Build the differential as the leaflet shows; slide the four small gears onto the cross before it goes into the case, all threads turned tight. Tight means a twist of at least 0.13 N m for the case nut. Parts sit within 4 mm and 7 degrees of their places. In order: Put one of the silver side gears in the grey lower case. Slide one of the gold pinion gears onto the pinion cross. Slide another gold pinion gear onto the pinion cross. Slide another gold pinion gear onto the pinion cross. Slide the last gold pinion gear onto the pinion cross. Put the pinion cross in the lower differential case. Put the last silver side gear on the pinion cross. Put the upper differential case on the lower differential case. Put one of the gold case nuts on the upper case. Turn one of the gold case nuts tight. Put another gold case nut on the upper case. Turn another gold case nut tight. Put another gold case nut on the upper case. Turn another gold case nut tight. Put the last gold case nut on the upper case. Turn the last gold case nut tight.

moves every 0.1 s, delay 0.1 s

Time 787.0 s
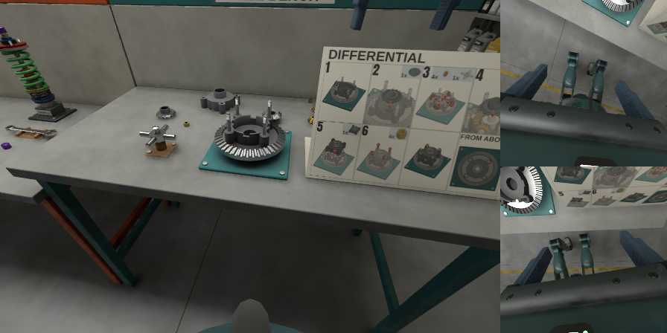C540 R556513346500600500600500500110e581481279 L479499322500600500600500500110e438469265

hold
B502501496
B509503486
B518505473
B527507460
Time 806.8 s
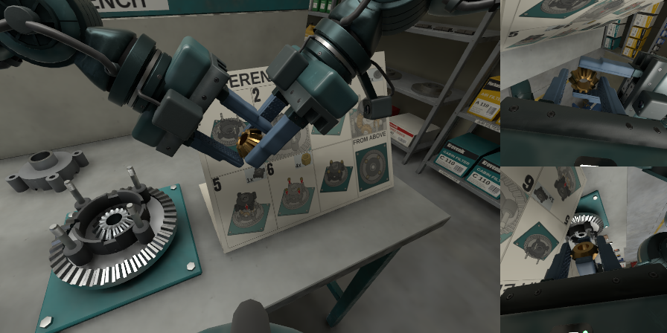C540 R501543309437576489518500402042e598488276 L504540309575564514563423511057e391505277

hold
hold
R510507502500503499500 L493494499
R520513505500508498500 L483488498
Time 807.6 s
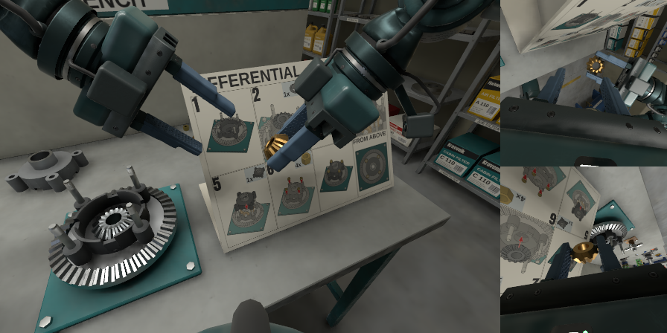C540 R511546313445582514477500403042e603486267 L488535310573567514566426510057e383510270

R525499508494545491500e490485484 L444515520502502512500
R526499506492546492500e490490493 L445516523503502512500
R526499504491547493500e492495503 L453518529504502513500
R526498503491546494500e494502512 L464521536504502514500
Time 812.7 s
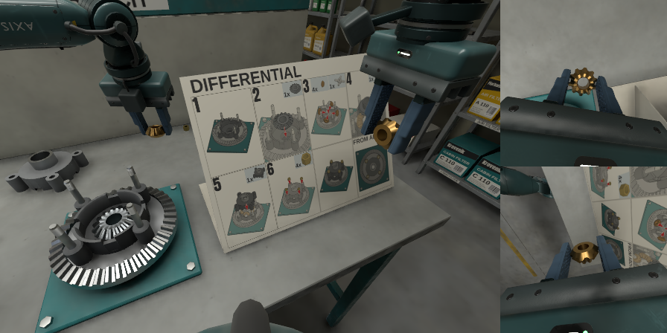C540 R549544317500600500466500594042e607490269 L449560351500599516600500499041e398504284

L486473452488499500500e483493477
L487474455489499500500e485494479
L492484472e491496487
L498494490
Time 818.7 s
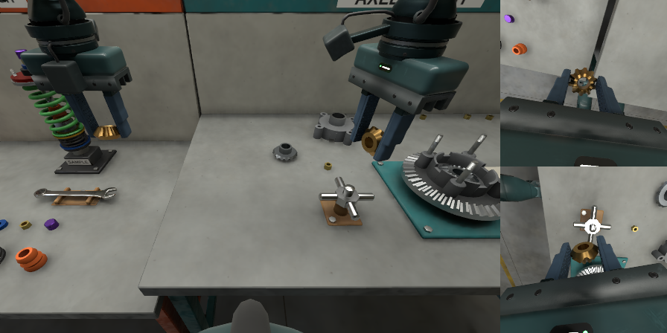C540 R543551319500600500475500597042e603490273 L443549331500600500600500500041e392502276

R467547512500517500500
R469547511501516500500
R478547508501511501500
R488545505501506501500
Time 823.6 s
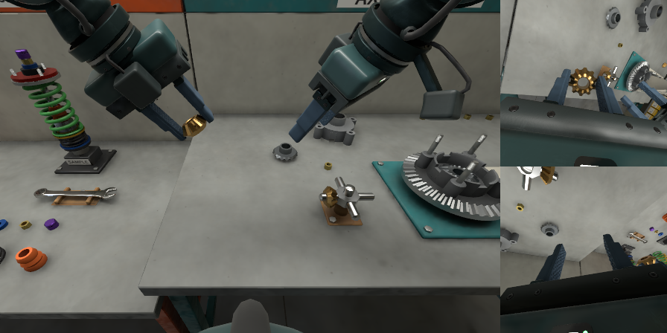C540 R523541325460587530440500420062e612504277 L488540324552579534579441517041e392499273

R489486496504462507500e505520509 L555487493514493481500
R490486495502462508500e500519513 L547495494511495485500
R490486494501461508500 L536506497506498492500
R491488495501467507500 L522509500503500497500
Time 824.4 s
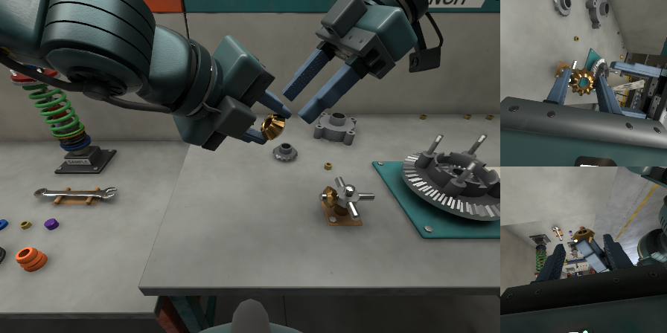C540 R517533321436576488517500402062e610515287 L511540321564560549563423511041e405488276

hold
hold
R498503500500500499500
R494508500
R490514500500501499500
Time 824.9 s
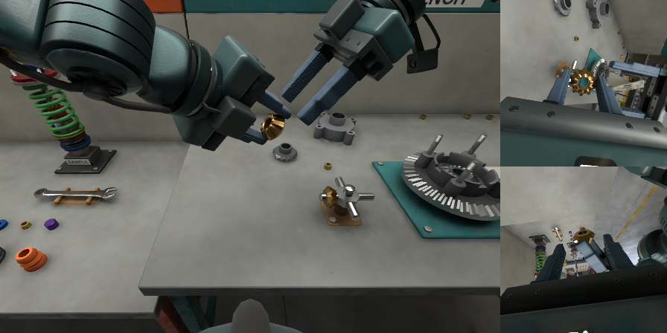C540 R516534321437577488517499402062e609515287 L511540321563560549564424511041e405488276

R486518499
R486519498
R487517497
R492510498
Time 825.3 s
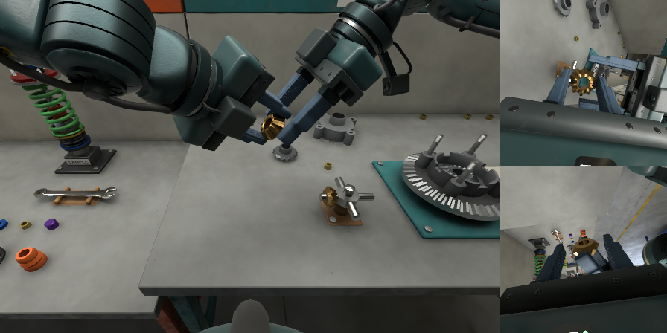C540 R510541321437577489516499401062e608516289 L511540321563560549564424511041e405488276

Re498497500
hold
R500499500500500500460
R500500500500500500460
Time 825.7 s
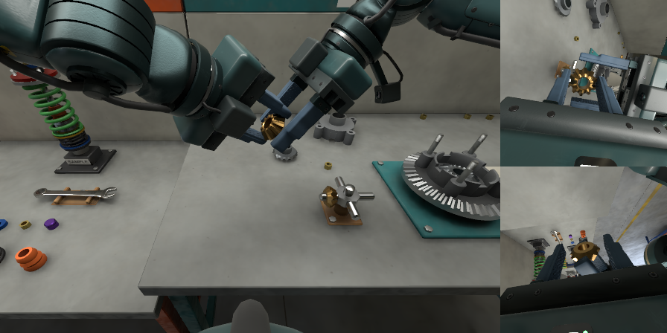C540 R509543320437577489516499401061e607516290 L511540321563560549564424511041e405488276

R500500500500500500460
R500500500500500500460
R500500501500500500460
R500500501500500500490
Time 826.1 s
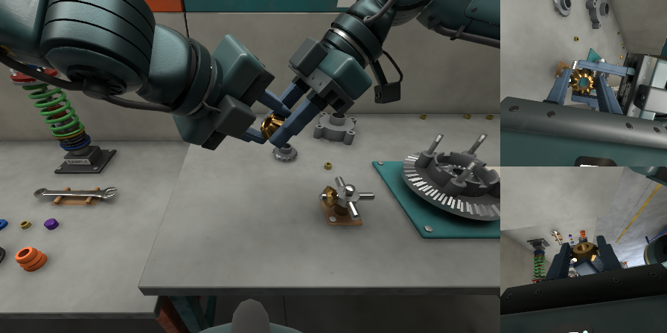C540 R509543320437577489517499401042e607516290 L511540322563560549563424511041e405488276

R500500501500500500490
R500500500500500500490
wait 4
L500500499500500500516
hold
hold
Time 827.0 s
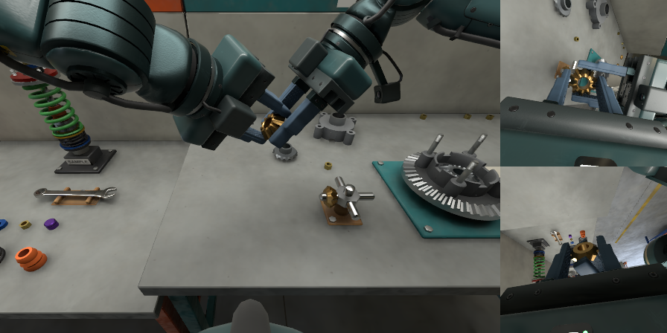C540 R509543320437577489517499401042e607516290 L511540321563560549563424511042e405488276

L500500500
hold
hold
R510507501500503499500 L494495496
R520516501500508497500 L486490492499500501500
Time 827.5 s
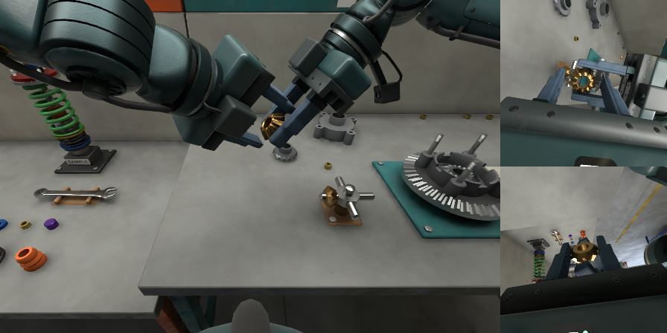C540 R509543320438577489516499401042e608517289 L510539321563560549564424511057e404488275

R526520497500521492500 L476491490495498505500
R530522494499534486500 L465498490490496511500
R532521490497541483500 L453515495481495521500
R532521489495543483500e505477481 L446530501474494529500e505501507
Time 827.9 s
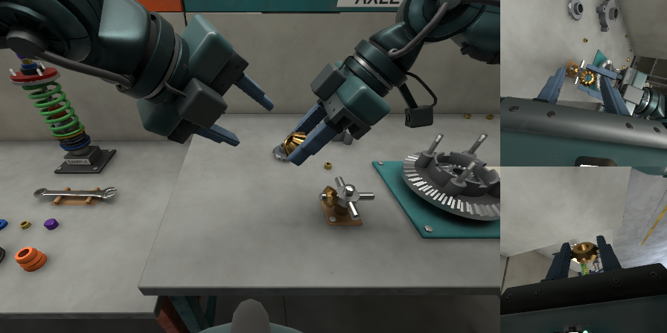C540 R522553319450586510478498403042e616513279 L498537317553572545571434522057e397491271

R533522488492544484500e499478486 L444535502470495533500e516497515
R533520486489543486500e496483492 L447531501471497532500e521497520
R533520484487544488500e496487496 L458523501477498525500
R531520483486543490500e497491498 L473515501486499517500
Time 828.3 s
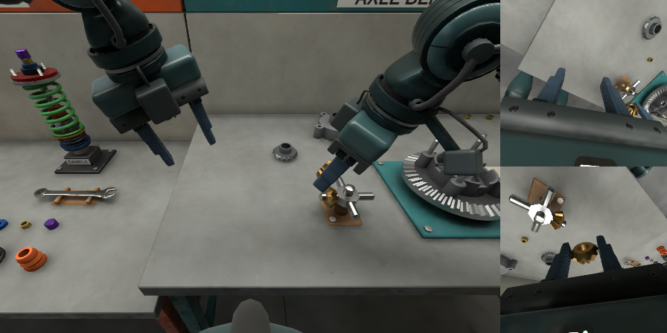C540 R536562313483596520422499437042e615505274 L474551318511599509589486544057e403490277

R528521482485540493500e500497498 L487508500493499509500
R524523484486536496500
R517529488490526498500
R509533493494515499500
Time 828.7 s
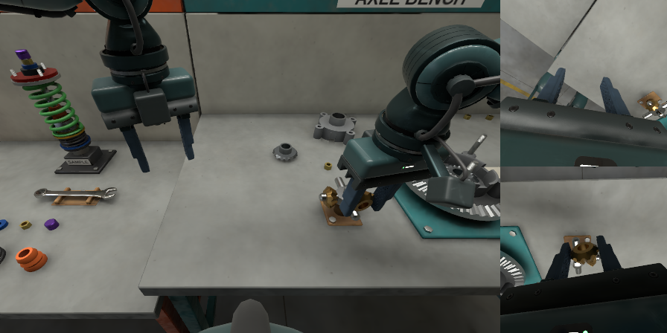C540 R548572306499600504400499490042e616507274 L470554318500600500589500546057e406490279

R504531497
R501523500
R500512500500500500500
hold
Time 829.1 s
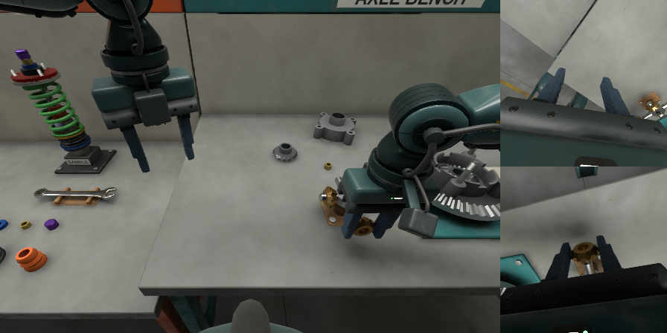C540 R549585304500600500400500499042e616511277 L470554318500600500589500546057e406490279

R499499500
hold
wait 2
R501498502
R501497504
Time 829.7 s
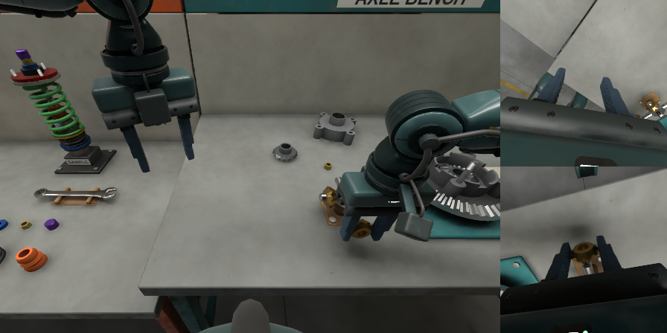C540 R549585305500600500400500499042e616511277 L470554318500600500589500546057e406490279

R501498507
R500499510
R500500513e495497504
R500500515
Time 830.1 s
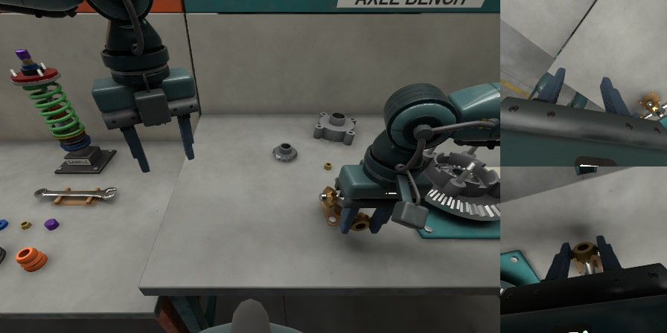C540 R550584309500600499400500499042e615510278 L470554318500600500589500546057e406490279

R500499515501500500500
R500499512
R500500508
hold
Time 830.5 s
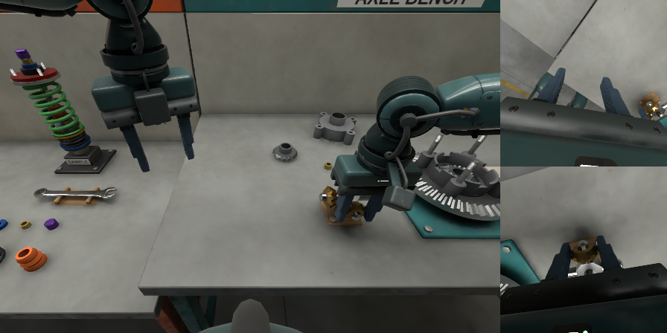C540 R550584314500600500400500499042e614510279 L470554318500600500589500546057e406490279

R500499500
hold
hold
hold
R500500500500500500510
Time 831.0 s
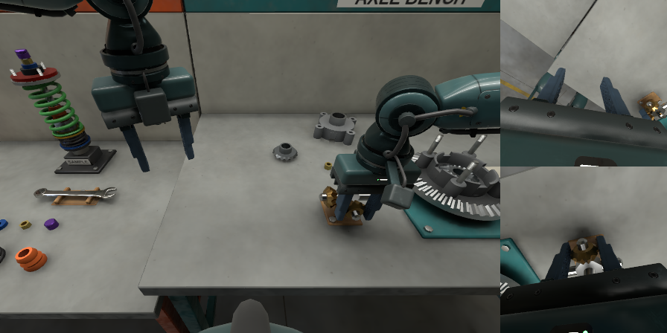C540 R550584314500600500400500499042e614510280 L470554318500600500589500546057e406490279

hold
hold
hold
hold
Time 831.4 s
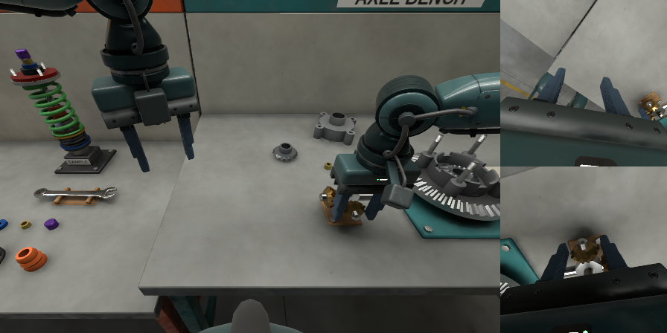C540 R550584314500600500400500499052e614510280 L470554318500600500589500546057e406490279

hold
R500492500 L492497500
R500483500 L483493500500498500500
R499472500500499500500 L469488499500496500500
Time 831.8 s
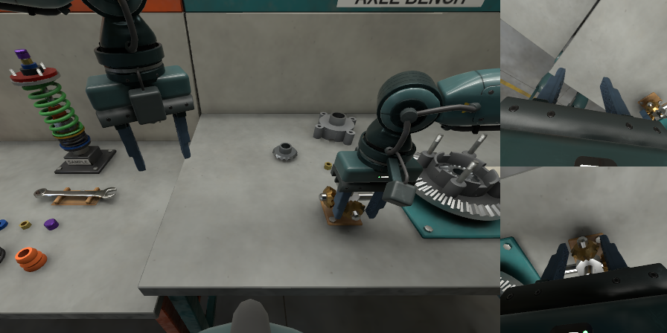C540 R550580314500600500400500499052e614509279 L466552318500600500588500547057e403491277

R499466500500497500500 L458483499500494500500
R498467501500490500500 L451480499500493500500e470508473
R497473503500481500510 L450480498500493500500e474508473
R496480506500471500500 L451480498500493501500e476511476
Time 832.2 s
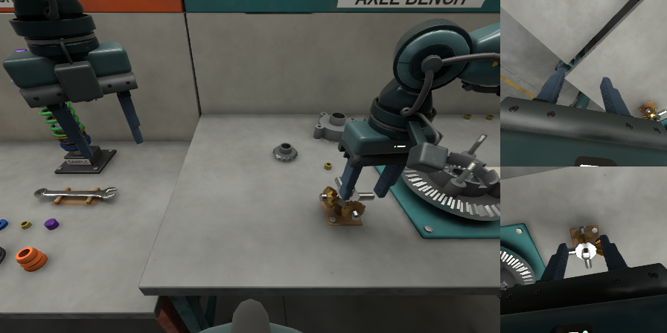C540 R549568315500600500401500488052e614506277 L448545317501600500584499554057e393494269

R495485507500464499500 L454482499500494501500e481511480
R495489508499460499500 L465486500500496501500
R494490508499458500500e494500507 L478491500500497500500
R494490507500459500500e494499506 L490496500
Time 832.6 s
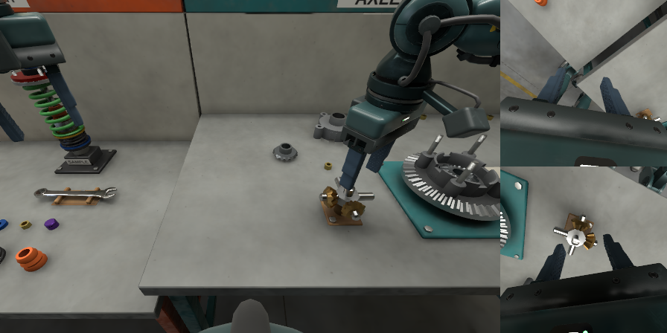C540 R546561318500600500428500431062e611505280 L430538317501600500579499561057e384499260

R495490506500462500500e495501506
R496493505500472500500e496502506 L500499500500500501500
R498496504500483500500e498501503 L500500501
R499498502500492500500
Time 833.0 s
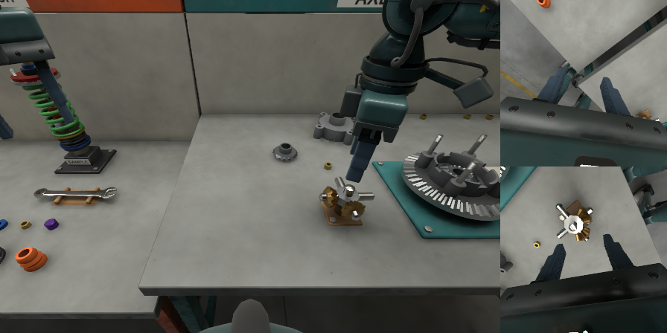C540 R545558321500600500464500407062e609506282 L429538317500600500579500561057e383499259

hold
hold
hold
R500498500 L500498500
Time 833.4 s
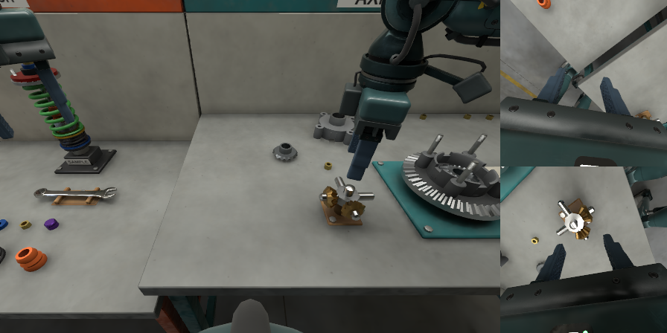C540 R545557321500600500465500406062e609506282 L429538317500600500579500561057e384499259

R500493500e501493500 L500492500e500492500
R500485500e501484500 L500485500e500483500
R500479500e501479499 L501479499e500478500
R500475500e500478499 L500475499e501478500
